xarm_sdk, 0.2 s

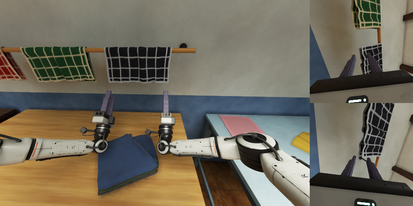R 657 -59 1126, 82 -4 57, -57 3 82, 43. L 665 242 1124, 83 -4 56, -56 3 83, 45. Base. Head 0 32. Camera 160 0 1391, 85 0 -53, 0 -100 0
right.set_servo_cartesian([657.0, -58.8, 1126.4, 55.3, -0.1, 87.1])
right.set_gripper_position(284)
left.set_servo_cartesian([665.4, 241.6, 1124.2, 55.8, -0.1, 87.2])
left.set_gripper_position(299)
base.move(0.0, 0.0, 0.0)
head.move(-0.1, 32.0)

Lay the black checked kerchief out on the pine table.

right.set_servo_cartesian([657.5, -58.5, 1134.2, 52.3, -0.2, 86.6])
right.set_gripper_position(288)
left.set_servo_cartesian([664.1, 241.5, 1132.1, 52.2, -0.3, 86.9])
base.move(-0.2, 0.0, 0.0)
